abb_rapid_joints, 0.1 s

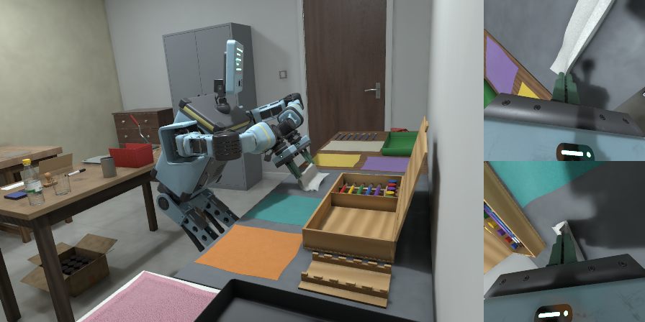R joints 130 32 -95 119 -120 85 13, 539 -96 63, 54 0 -84, -82 23 -53, 2. L joints 143 31 -109 120 -116 75 19, 541 107 64, 55 1 -83, -81 -24 -54, 2. Torso joints 277. Base. Camera 965 -1391 495, -46 85 -25, 89 45 -9
T_ROB_R: MoveAbsJ [130.3,31.5,-94.8,119.3,-119.8,85.5,13.2], vmax, fine, tool0;
T_ROB_R: g_MoveTo 2.1;
T_ROB_L: MoveAbsJ [143.4,30.8,-109.4,120.2,-115.7,74.8,19.3], vmax, fine, tool0;
T_ROB_L: g_MoveTo 2.1;
Set_torso [277.3];
Set_base [0.0,0.0,0.0];

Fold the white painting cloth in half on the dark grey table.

T_ROB_R: MoveAbsJ [132.1,30.9,-92.8,115.3,-116.8,85.4,9.2], vmax, fine, tool0;
T_ROB_R: g_MoveTo 3.0;
T_ROB_L: MoveAbsJ [144.9,30.8,-107.5,116.4,-112.4,74.4,14.8], vmax, fine, tool0;
T_ROB_L: g_MoveTo 3.9;
